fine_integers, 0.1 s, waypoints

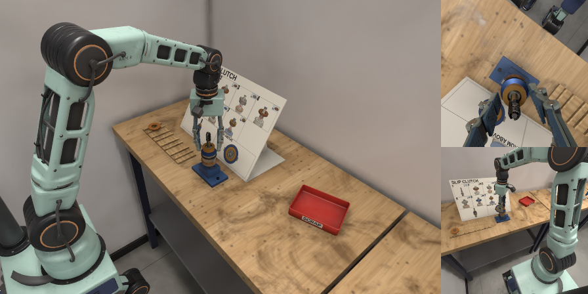R 499 82 131, 0 0 -100, -78 62 0, 53. Base. Camera 63 -564 722, 47 63 -61, 80 -60 0
49891,8227,13100,13639,-28291,-3,5258,0,0,0

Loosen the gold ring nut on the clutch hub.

49888,8188,13121,3441,-31220,-19,5261,-7,-4,-6
